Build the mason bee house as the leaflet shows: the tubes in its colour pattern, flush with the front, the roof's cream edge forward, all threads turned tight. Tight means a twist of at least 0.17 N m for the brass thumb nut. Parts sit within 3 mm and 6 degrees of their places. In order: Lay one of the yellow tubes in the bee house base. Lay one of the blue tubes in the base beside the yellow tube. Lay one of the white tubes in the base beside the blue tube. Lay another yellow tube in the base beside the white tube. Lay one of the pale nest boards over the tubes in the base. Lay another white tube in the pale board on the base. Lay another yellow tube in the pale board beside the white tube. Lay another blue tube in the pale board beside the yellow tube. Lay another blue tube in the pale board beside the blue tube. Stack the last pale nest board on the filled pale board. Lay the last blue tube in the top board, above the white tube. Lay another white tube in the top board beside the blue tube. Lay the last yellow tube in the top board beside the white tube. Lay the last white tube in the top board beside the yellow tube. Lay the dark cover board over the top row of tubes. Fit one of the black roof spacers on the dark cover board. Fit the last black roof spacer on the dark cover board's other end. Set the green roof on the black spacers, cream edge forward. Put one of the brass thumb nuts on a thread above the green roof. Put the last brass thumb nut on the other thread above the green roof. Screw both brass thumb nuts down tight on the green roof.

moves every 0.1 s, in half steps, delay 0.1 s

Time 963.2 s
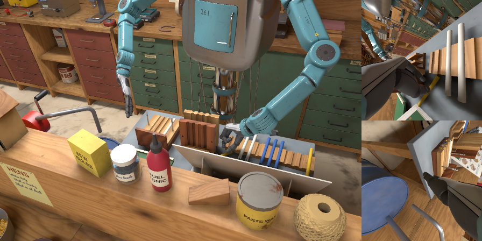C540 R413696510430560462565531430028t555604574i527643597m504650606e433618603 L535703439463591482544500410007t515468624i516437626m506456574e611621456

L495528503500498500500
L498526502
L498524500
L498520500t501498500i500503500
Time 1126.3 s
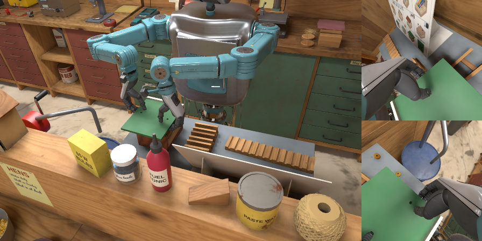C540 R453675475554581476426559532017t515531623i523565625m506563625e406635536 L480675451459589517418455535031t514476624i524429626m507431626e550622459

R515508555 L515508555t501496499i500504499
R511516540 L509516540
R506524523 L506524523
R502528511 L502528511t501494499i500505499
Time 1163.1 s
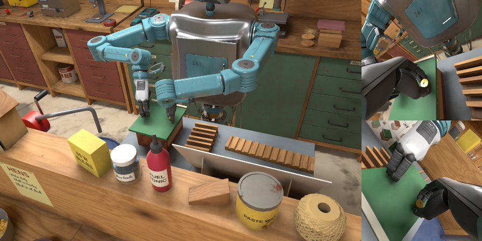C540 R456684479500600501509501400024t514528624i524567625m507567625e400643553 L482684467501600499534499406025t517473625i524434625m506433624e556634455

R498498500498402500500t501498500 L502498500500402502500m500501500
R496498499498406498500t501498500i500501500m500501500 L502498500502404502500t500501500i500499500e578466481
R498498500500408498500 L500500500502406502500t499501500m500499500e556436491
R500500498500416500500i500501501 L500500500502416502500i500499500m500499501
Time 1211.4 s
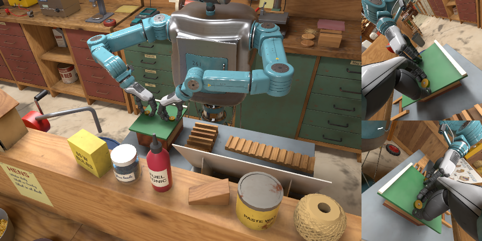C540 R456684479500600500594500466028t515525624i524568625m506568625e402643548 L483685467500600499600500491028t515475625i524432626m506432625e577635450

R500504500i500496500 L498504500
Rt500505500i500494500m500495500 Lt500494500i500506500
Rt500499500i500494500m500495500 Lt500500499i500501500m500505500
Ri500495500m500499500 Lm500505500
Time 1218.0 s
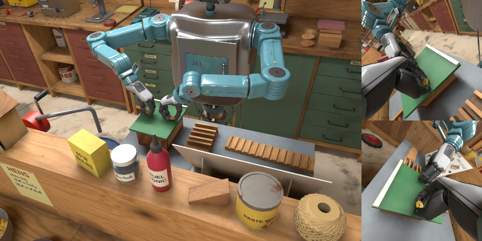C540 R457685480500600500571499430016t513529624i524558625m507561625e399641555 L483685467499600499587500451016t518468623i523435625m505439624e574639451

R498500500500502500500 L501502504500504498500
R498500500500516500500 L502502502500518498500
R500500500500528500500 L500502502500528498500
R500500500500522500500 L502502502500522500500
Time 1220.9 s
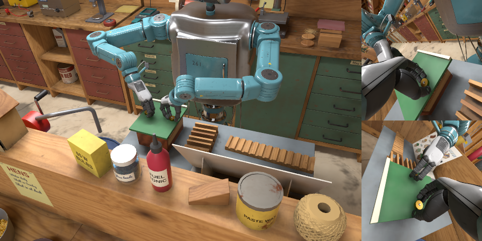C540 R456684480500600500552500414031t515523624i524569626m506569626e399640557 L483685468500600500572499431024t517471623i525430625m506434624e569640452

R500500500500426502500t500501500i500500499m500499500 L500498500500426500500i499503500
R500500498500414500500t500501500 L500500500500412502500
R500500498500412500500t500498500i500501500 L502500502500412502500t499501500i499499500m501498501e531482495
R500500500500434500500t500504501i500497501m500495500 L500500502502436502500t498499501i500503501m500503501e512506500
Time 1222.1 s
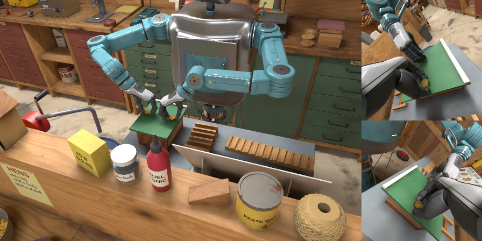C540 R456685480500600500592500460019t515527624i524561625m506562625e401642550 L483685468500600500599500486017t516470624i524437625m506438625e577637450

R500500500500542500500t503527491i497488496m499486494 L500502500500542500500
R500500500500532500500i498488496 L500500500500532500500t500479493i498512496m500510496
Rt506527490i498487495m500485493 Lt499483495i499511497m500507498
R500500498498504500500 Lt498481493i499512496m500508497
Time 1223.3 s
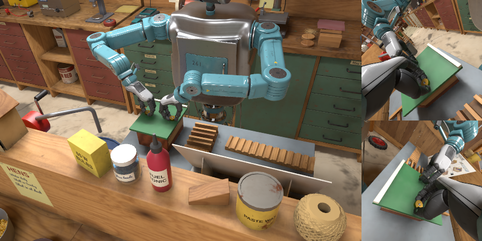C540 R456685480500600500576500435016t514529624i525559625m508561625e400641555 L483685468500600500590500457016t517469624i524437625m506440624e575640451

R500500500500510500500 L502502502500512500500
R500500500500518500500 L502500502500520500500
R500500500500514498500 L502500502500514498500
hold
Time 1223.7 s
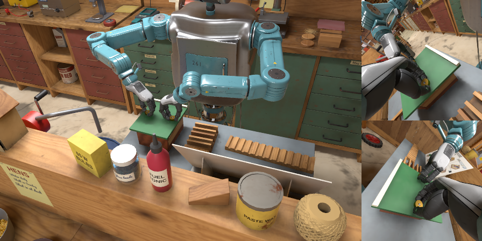C540 R456685480500600500570500429016t515529624i525559625m508561625e399641556 L483685468500600500586500449016t517469624i524437625m506440624e573640451

Lt497476490m500509496
hold
Rt505521493i497491497m498488495 Lt498481494i499511497m500507498
Rt502507498i499497499m499496499 Lt500494498i500504499m500503499
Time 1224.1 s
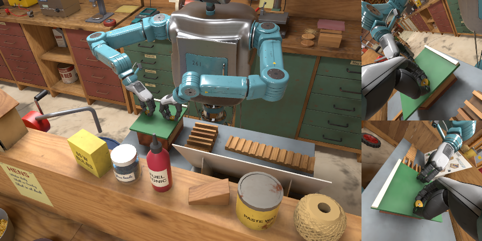C540 R456685480501600500570500428016t515529624i525559625m508561625e399641556 L483685468500600500586500449016t515469624i524437625m506439625e573640451

R500500500500498502500t500499500i500501500m500501500 L500502500498498500500t501501500i500499500m500500499
Rt500499500i500501500m501501500 Lt501501500i499498500m500499499
R498500500500500500500t500498500i500502500m501502500 L502502500500500500500t500501500i499497500m500498500
Rt500498500i500502500m500502500 Lt500502500i500497500m500498500
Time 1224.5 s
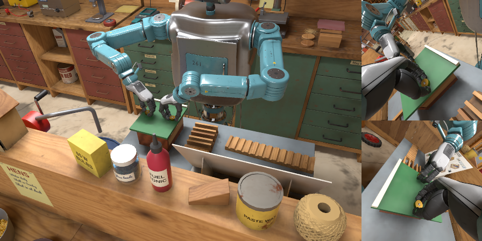C540 R456685480500600500570500429021t515527624i525561625m508563626e399641555 L483685468500600500586500449020t516471624i524435625m506437624e573640451

Rt500496500i500506500m500506500 Lt500503500i500496500m500497500
Rt500497500i499507500m499506500 Lt500503500i500496500m500497500
Rt500499500m499504500 Lt500503500i500496500m500497500
Rt500501500i499502500 Lm500499500
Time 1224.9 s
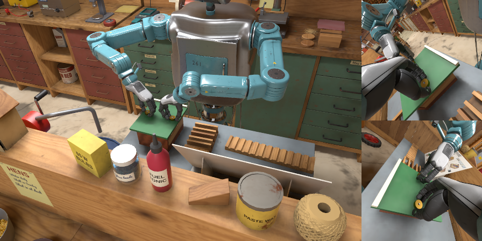C540 R456685480500600500570500429030t515524624i525568625m507569626e399641556 L483685468500600500586500449026t516473624i523432625m506434624e573640451

Rm499499500 Lt501502500i500497501
Lm500501500
R502498502 L500498500500498500500t499501501m501499501
R504498503500492500500 L502498502500492500500t499496500i500501500m501500500
R502498502500462500500 L502498502500462500500t499491498i500504499m501502499
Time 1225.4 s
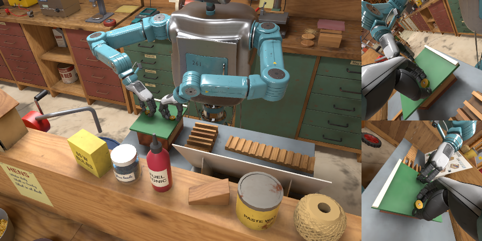C540 R457684480500600500572500430028t515525624i524568625m506568626e399641556 L483685468500600500587500451028t516475624i523430626m506433625e574640451

R500498500500430500500e508502465 L500498500498430500500t499500500i500502500m500498500
R500500500500436500500t500505500i500495500m500494500 L500500500500436500500t499498501i500505500m500504501
R500502500500468500500 L500502502502468502500t499504501m500499501
R500504500t500505500i500495500m500494500 L500504500i500505500m500499500
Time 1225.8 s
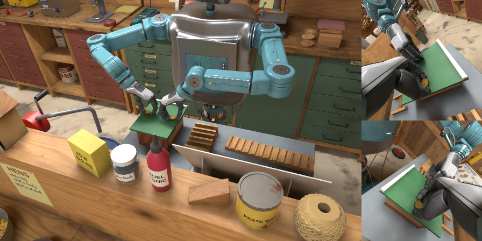C540 R457684480500600500593500463022t515527625i524565625m506564626e401642550 L483685468500600500599500488022t515472624i523435625m506435626e578637450

Rt500499500i500495500m500494500 L500504500500500500500t500499500i500501500m500501500
Ri500495500m500499499 Lt501489497i500504498m500506498
Ri500495500 Lt502478494i499509497m499512496
R500502500500510500500i500494500 L500502500500510500500t503473490i498513495m499513494
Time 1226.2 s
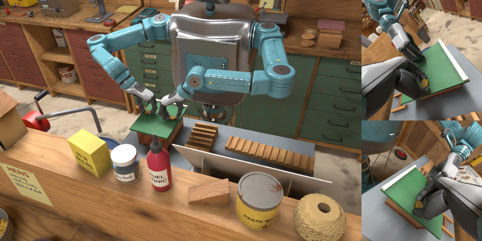C540 R457685480500600500593500463020t515526625i524560626m506563626e401642549 L483685468500600500599500488018t515469624i524436625m506436625e578637450

R500500500500524500500t500507499i499498499m500495499 L500500500500524500500t503476491
R498500502500534500500t501516496i498495498m500492498 L500500500500534500500i498513496m500512495
R498500500500538500500t502520495i498494497m500491497 L500500502500538500500t501483494i499510497m500508497
R498500500500538500500t503520494i498491497m499489496 L500500502500538500500t499485495
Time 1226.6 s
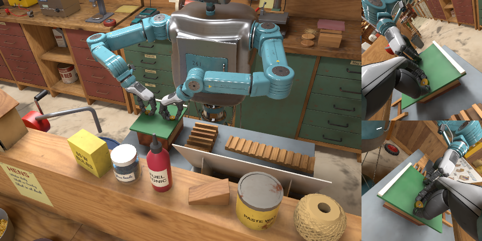C540 R457685480500600500582500443017t514529624i524559625m507562626e400641553 L483685468500600500594500467016t518468624i524436625m506437624e577638450

R498500500498536500500t504522493i498490496m499487494 L500502502500538500500i499509497
R498500500498538500500t505524492i498490496m499486494 L500500502500538498500t497482494i498510497m500508497
R496500497500538500500t505526490i498490495m499484492 L500500502500538498500t496479492i498512496m500509496
R496500497500530500500i498491496 L500500502500530500500t496477491i498513496m500510496
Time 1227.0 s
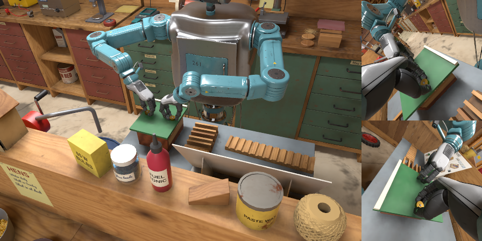C540 R457685481500600500564500423015t514530624i524556624m506563626e399640557 L483685468500600500582500442016t520468624i524436625m505438624e572641451

R496500497500516500500 L502500502500516500500t495477491
Lt495477491i498510497m501512495
L500500500i498509497
hold
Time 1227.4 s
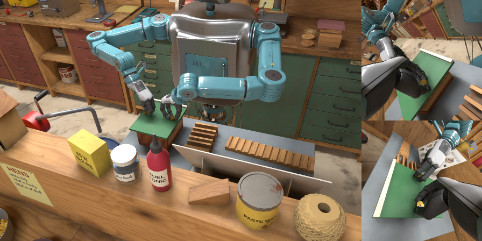C540 R457685481500600500559500419014t515530624i524556624m506563626e399640557 L483685469500600500578500437015t519468624i524439624m506437625e571641452

Rt502513497i499496499m500491497 Lt497488496i499505498m500507497
R498500500500498500500t499500500i500499500m500499500 L500502498500498500500t501500500i501500500m499500500
Rt499499500i500501500m500501500 Lt500501500i500499500m499499500
Rt500499500i500501500m500502500 Lt500501500i500498500m499499500
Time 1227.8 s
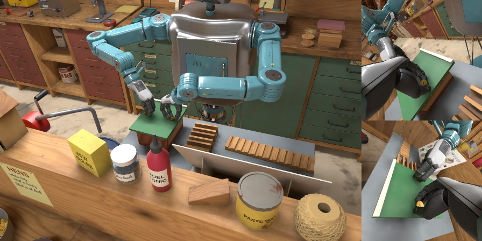C540 R457685480501600500560499420017t515529624i524558625m506564626e399640557 L483685468500600500578500438018t519469624i524438625m505435625e571641452

Rt500499499i500502499m500502499 Lt500502500i500498500m500498500
Rt500498500i500502500m500502500 Lt500503500i500497500m500498500
Rt500495500i500508500m500504500 Lm500498500
Rt500497501i500510501 Lt499503500m500498500
Rt500499500i499508500 Lm500498500
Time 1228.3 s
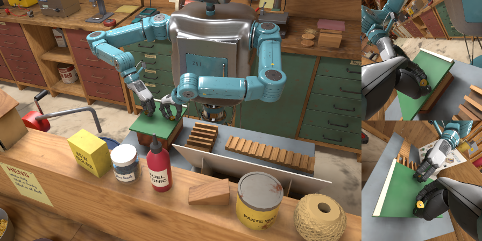C540 R457685480500600500559500420025t515525624i525563625m506567626e399640557 L483685468500600500578500438022t519471624i524435625m505433625e571641452

Ri499503500m501502499 Lt499502500
Rt501501500m501500499
R498500498 L498500500
R498498498500498500500m500499500 L498498498500498500500
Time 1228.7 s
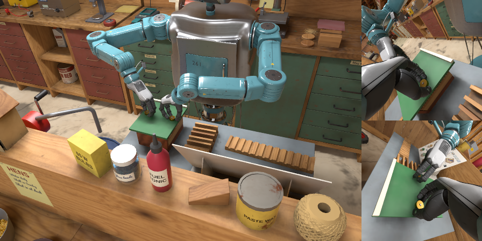C540 R457685480500600500559500420028t515525624i524568625m507569625e399640557 L483685468500600500578500438024t518472623i524435625m505432625e571641452

R498496498500478500500e501492492 L496496497500478500500m500501500
R498498498500444502500i500500501 L498496498498442500500t499501500
R498500498500420502500 L500498500498420500500i500499500
R500500500500412500500 L502500502500414502500m501500500
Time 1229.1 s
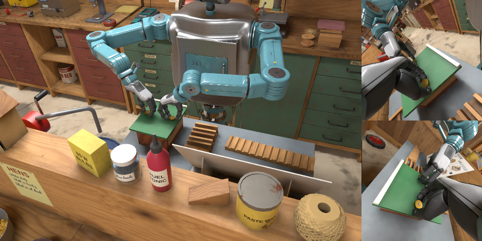C540 R456684480499600500584500445028t515526624i524569626m506568625e400640553 L483685468501600499595499469025t518473624i524434625m505433625e576638451

R500500498500428498500t500505500i500496500m500496500 L500500500502430502500t497498501i500498501m501503501e515478496
R502502500500464500500i500494500 L500502500502464502500
R500504500t500505500i500494500m500496500 L500504500t498497501m501504501
Rt500499500i500494500m500496501 Lt499496500m501505500
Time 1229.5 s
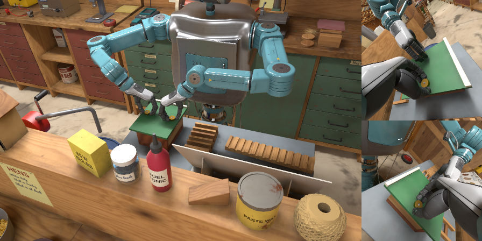C540 R456684480500600500597500475021t515528625i524564626m506565625e402642547 L483685468500600499600500501024t515472625i524432626m506435626e578635450

Ri500494499m500496500 Lt500495500m500506500
Ri500499499m500495500 L500504500t500494500m500501500
R500502500500508500500t500505499i500497499m500498499 L500504500500508498500t501491498i499505499m499505498
R500500500500526500500t501516496i499493498m500495498 L500504500500526498500t502481493i498510497m499510495
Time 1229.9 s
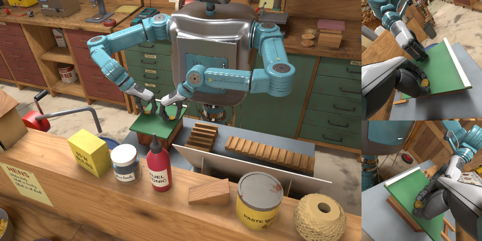C540 R456685480500600500596500472020t515526625i524561625m506562626e402642547 L483685468500600499600500498020t515470625i524432626m506436626e578635450

R498500500500538500500t502523493i498489497m499492496 L500504500500538500500t503473489i498514496m499515493
R498500500500542500500 L500504502502542500500t502474489
R500500500500534498500m499490496 L500502502502536500500m500514494
R500500500498518498500t505520494 Lt499476490i499513496
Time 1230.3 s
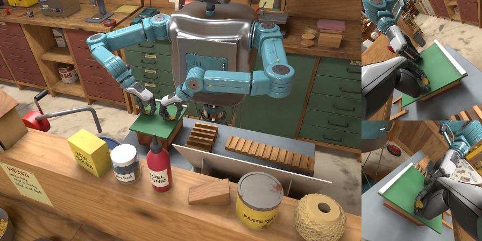C540 R456685480500600500585500448016t512529624i524560625m506562625e400641552 L483685467500600500596500472015t519467624i523435625m505439625e577637450

Rt506521494i498490497m500490496 L499502504500506500500
Rt507524492i498488496m500489495
Rt508527490i497487495m500488494
R500500500500508500500t508528490i497486495m500487494 L499502504500510500500t496476490i498512496
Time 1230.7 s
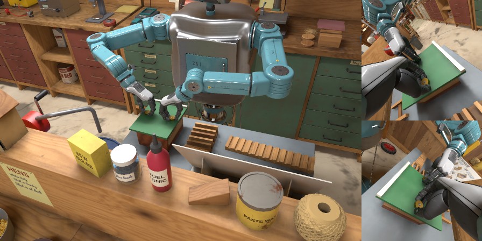C540 R456685480501600499584499446016t512529624i525559626m506561625e400641553 L483685467500600499595500470015t519467624i524435625m506439625e577637450

R500500500500522500500 L499502504500524500500
R500500498500526500500e496488510 L499502504502528498500
hold
Rt510528489 L501502504500506500500
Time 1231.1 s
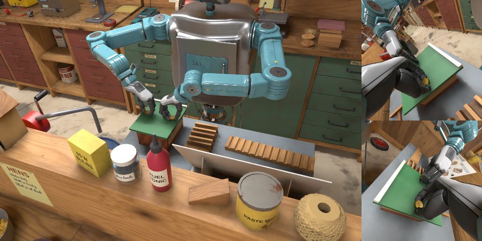C540 R456685480501600500576499435016t511529624i525558625m507561625e399639555 L483685467500600500590500457015t519468624i524435625m506440625e575639451

R500500500500502500500 Lt494475490m500511495
hold
Rt511528489i496487494
Rt506516495i497492497m499493497 L499502504500510500500
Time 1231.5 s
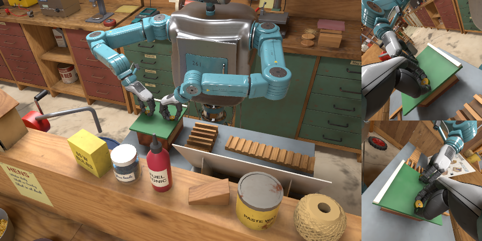C540 R456685480501600500576499435016t512530624i525559626m507561625e399639555 L483685468500600499590500457015t519468624i524435625m506440625e575639451

R500500498500498500500t500502500i500499500m500499500 L499502504500524500500
Rt499499500i500501500m500501500 L499502504502528500500t493475490
Rm500502500 L499502504502518498500
Rm500501500
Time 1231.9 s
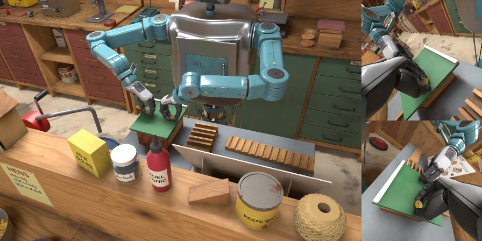C540 R456685480501600500576499435020t512527625i525561626m507563625e399639555 L483685468500600500584500445015t519468624i524435625m506440625e573640451

hold
hold
R500500500500498502500t500496500i500506500m500505500 Lt495486495i499507498m500506497
Rt502495500i500510500 L500502502500500500500t500499500i500501500m500501500e502492500
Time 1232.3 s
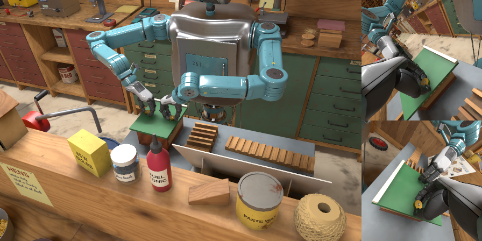C540 R456685480500600500576500436022t512526624i525562626m507564625e399639555 L483685468500600500583500445016t518468624i524435625m506440625e572640451

Rt503496500i499510500 Lt500501500i500499500m500499500
Rt502500500i499504500 Lt500501500i500498500m500498500
Rt501502500i499499500 Lt499502500i500498500m500498500
Lt499502500i500497500m500497500
Lt499504500i500496500m500496500
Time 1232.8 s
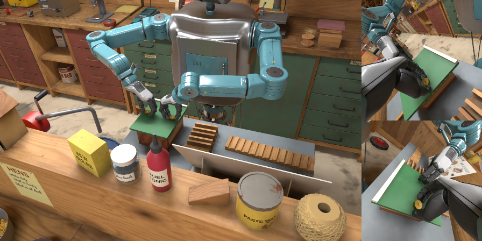C540 R456685480500600500577500436030t514524624i524569626m507568625e399639554 L483685468500600500584500445020t519470624i524433625m505437625e572639451

Lt499504500i500496500
Lt499504500
Li500497500
Lt499503500i500498500
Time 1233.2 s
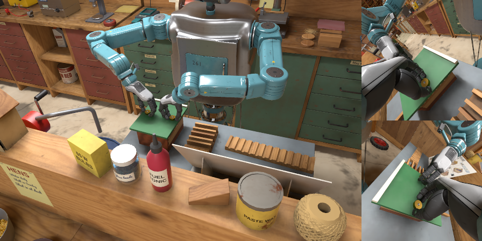C540 R456685480500600500577500436029t515525624i524568626m507568625e399639554 L483685468500600500583500445027t518473624i524429625m505434625e572639451

R500500502500498500500 L502500502500498500500
R499498506500492500500 L501496504500494500500t497503501m501497501
R499498504500464500500 L501496504500472500500t497501501i500503501
R500498502500440500500 L500498500500450500500m501498500
R502500498500454498500 L500500498500440500500t499499500i500501501
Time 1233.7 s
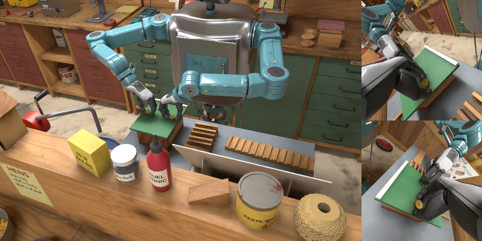C540 R456684481500600499587500451029t515525624i524568626m507568625e400640551 L483684469500600500590499457031t515476625i524429625m506432626e575637451

R502500498500482498500t500503500i500496500m499497500 L500500500500442502500t500496500i500502500m500504500
R500502500t501505500i500494500m499495500 L500500502500464502500t500494500i500507500m500505500
R500504502500502502500t500505500i500494500m500495500 L500504502m500505500
Rt500505500i500494500m500495500 L500504498500500500500t500495500i500507500m500506500
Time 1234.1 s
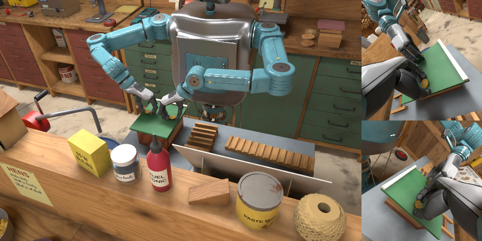C540 R456685481501600500593499464022t515527625i524564626m506565625e401641550 L483685469500600500599500489022t515472625i524434626m506435626e578634450

Rt500499500i500494500m500495500 Lt500499500i500507500m500501500
Rm500500499 Lt500494498i499504498m500503498
R498502498500502500500t501511497i499495498m500495498 L500504500500502498500t501484495i498509497m499508496
R498502500500516500500t502523493i498492496m500491496 L500504500500516498500t502474490i497513495m499512494
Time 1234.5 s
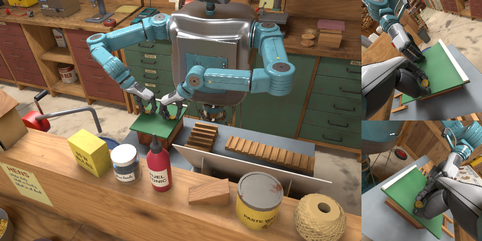C540 R457685481500600499593500463020t515526625i525560626m506563626e401641550 L483685469500600500599500488019t515471625i524437626m507437625e577635450

R498502500500530500500t503530489i497488494m499487494 L500502500500530500500t503473489i498514495m499513494
R500500500500536498500 L500502500500538500500i498514495m500512495
R500500498500538498500t505527490i497487495m499486494 L500502500500538500500t501474490
R498500498500538500500i497488496 L500502500500538500500
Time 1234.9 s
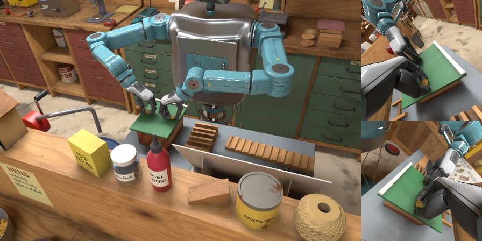C540 R457685481500600500583500444016t512530624i524559625m506563625e399640554 L483685469500600499594500467016t519469624i524438625m506439624e576637450

R498500498500538500500t508527490 L500502502500538498500t497474490
R498500498500538500500 L502502502500540498500e475508504
R498500498500536500500 L502502502500538498500
R498500498498524500500t510527490 L501502504500524500500
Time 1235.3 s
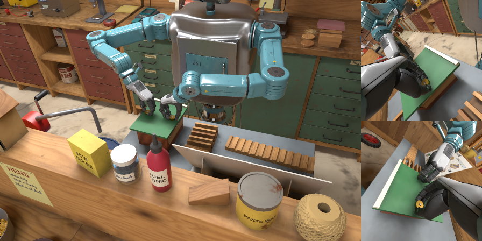C540 R457685481500600500565500424016t510530624i524559625m507563625e399639557 L483685468500600500582500443015t520469624i524437626m506440624e572639451

Lt495474490i497516494m500508496
L503502505
Rt512527489
Rt509521493i498491496m499489495 Lt496480493i498512496m500506497
